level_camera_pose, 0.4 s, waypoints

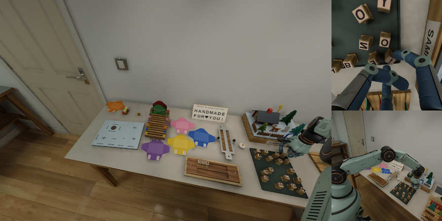R 687 690 343, 1 100 0, 73 -1 68, 34, tips 0 29 102, 20 12 147, -20 11 146. Base. Head 11 44. Camera 737, 0 70 71, 100 0 0
R672672336501600500573499568034t500500500i500500500m500500500 B500500500 E500500

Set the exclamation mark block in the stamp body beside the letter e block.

R672674336501600500573499568034
